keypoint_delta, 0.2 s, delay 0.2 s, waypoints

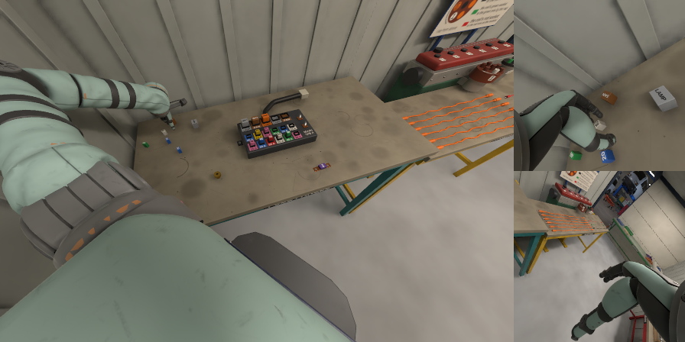R 580 197 -67, 0 100 0, 87 0 50, 81, tips 13 -10 103, 18 89 104, 3 90 105. L -384 493 561, 0 100 0, 69 -1 -73, 21, tips 12 -16 104, 12 -63 105, 6 -37 62. Base. Camera 556, -3 84 54, 100 3 0

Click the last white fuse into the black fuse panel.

R500500500500501500501500500 L465507505497500504500499495t500501500i500499500m499501499 B500500500
